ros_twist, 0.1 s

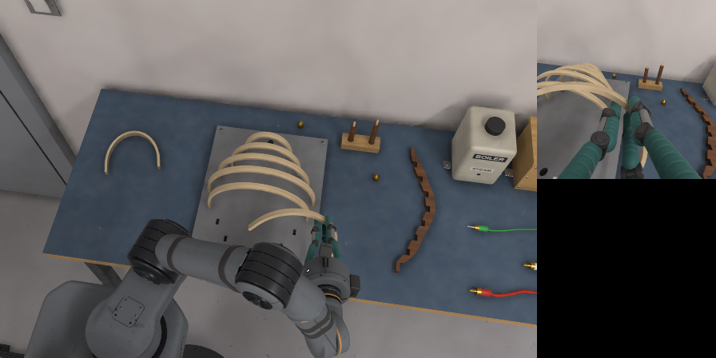R 378 -365 223, 93 8 -36, 32 -65 68, 14. Base. Camera -140 -319 1400, 46 7 -88, 15 -99 0

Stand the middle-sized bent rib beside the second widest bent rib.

twist: {linear: {x: 0.040, y: 0.162, z: -0.004}, angular: {x: -0.50, y: -0.44, z: 0.10}}
gripper: {position: 0.000}
cmd_vel: {linear: {x: 0.000, y: 0.000}, angular: {z: 0.00}}
